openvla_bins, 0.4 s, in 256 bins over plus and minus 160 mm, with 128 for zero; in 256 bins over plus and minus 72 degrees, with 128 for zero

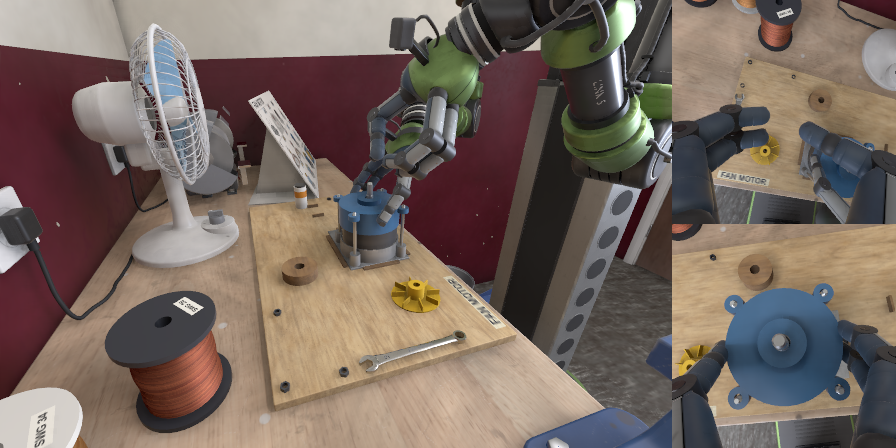R 63 -37 561, -53 82 23, -26 -42 87, 101, tips 0 -61 146, 12 57 147, -12 57 147. L 55 -69 372, -52 83 22, -42 -47 78, 26, tips 0 22 129, 12 -21 131, -12 -21 131. Base. Camera 322, -3 -90 -44

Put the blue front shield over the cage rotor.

128 133 130 128 128 128 174 128 128 128 128 128 128 128 128 128 128 128 128 128 128 128 51 128 128 128 128 128 128 128 128 128 128 128 128
